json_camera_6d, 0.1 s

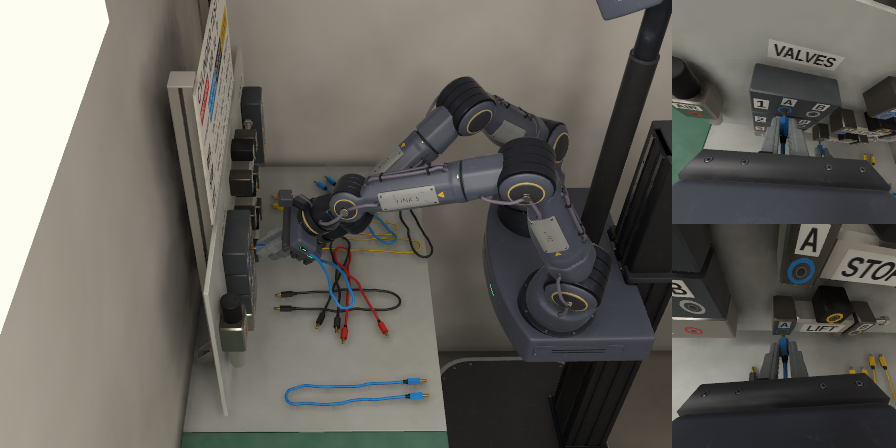R -133 59 1816, -74 36 57, 0 -85 53, 13. L -139 44 1598, -74 41 54, -1 -80 60, 12. Base. Camera 1466, 0 -71 -71
{"right": {"position": [-0.133, 0.059, 1.816], "rotation": [-0.676, -0.393, -0.624, 0.000, -0.846, 0.533], "gripper": 0.013}, "left": {"position": [-0.139, 0.044, 1.598], "rotation": [-0.673, -0.441, -0.594, -0.006, -0.799, 0.601], "gripper": 0.012}, "base": [0.000, 0.000, 0.000]}

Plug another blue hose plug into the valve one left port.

{"right": {"position": [-0.138, 0.058, 1.815], "rotation": [-0.675, -0.394, -0.624, 0.000, -0.846, 0.533], "gripper": 0.000}, "left": {"position": [-0.144, 0.044, 1.598], "rotation": [-0.673, -0.442, -0.594, -0.006, -0.799, 0.601], "gripper": 0.000}, "base": [0.000, 0.000, 0.000]}
